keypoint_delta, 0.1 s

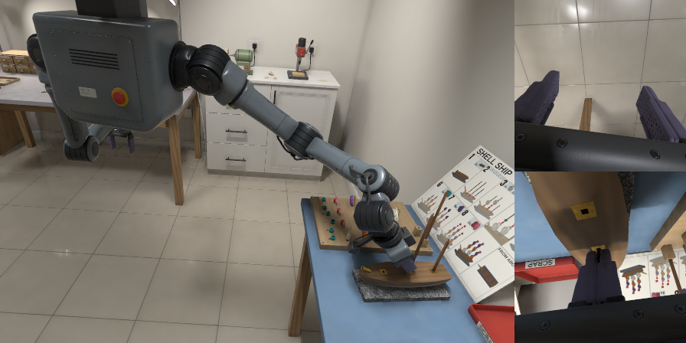R 423 587 560, 64 76 5, -7 0 100, 4. L -621 720 1369, 0 100 0, -97 0 25, 94. Base. Camera 1430, 3 51 86, 100 -6 0

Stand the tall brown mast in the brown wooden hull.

R500500500502501479498501521 L500500500 B500500500
